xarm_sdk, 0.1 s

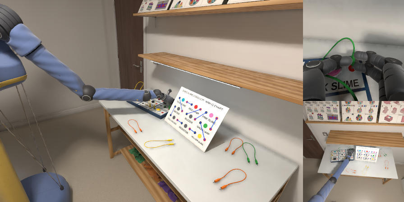R 760 -1044 59, 65 -53 -54, -62 -78 2, 2, tips 0 -14 159, 15 10 160, -15 11 160. Base. Camera -560 -1192 691, 87 25 -42, 28 -96 1
arm.set_servo_cartesian([760.5, -1044.1, 58.8, 178.4, -57.5, -37.1])
arm.set_gripper_position(13)
arm.move_thumb(0.0, -14.4, 159.0)
arm.move_index(15.2, 10.3, 159.7)
arm.move_middle(-15.2, 10.7, 160.1)
base.move(0.0, 0.0, 0.0)

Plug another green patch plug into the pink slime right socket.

arm.set_servo_cartesian([752.5, -1037.2, 56.2, 176.9, -53.9, -35.9])
arm.set_gripper_position(0)
arm.move_thumb(0.0, -9.8, 156.0)
arm.move_index(15.2, 6.8, 158.3)
arm.move_middle(-15.2, 6.9, 158.0)
base.move(-0.1, 0.1, 0.0)
